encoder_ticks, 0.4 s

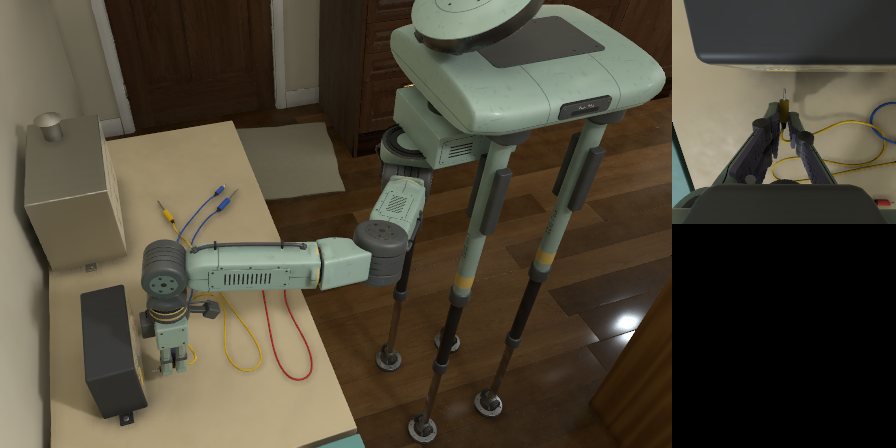R joints -60 106 88 69 -103 -91 -10, 813 246 924, 10 0 -99, -2 -100 0, 11. Torso joints 598. Base. Camera 780 910 1859, -28 -67 -69, -93 36 3
1371,3251,3051,2838,876,1007,1937,11,598,0,0,2048

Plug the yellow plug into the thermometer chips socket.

1382,3249,3052,2816,879,1004,1948,0,598,0,0,2048
